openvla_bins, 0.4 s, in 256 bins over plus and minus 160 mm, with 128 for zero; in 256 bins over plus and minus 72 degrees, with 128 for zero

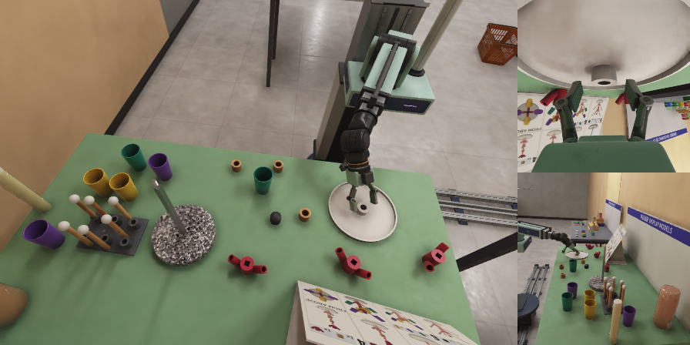R 361 111 881, 23 93 27, 93 -30 23, 71. Base. Camera 815, 2 -58 -82

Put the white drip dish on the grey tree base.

128 133 133 126 129 127 187 128 128 128
